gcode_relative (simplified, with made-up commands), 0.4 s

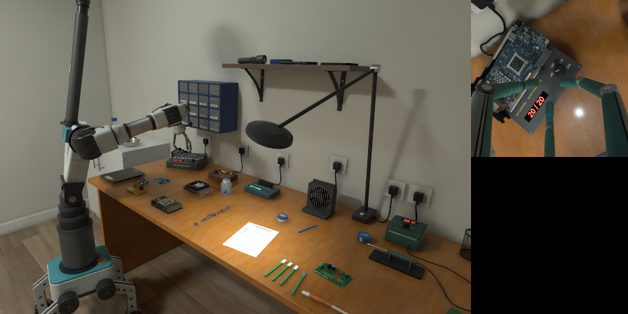R 709 159 878, 34 12 -93, -63 -70 -32, 42, tips 0 -28 200, 24 13 200, -24 14 199. Base. Camera -100 -1570 1415, 55 79 -29, 82 -57 2

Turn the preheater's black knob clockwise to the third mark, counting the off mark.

G91 G1 X5.4 Y-14.4 Z-1.3 A5.0 B4.8 C-13.6 S39.7
M100 (thumb) 0.0 1.6 0.0
M100 (index) -1.2 0.1 0.0
M100 (middle) 1.5 -0.8 0.0
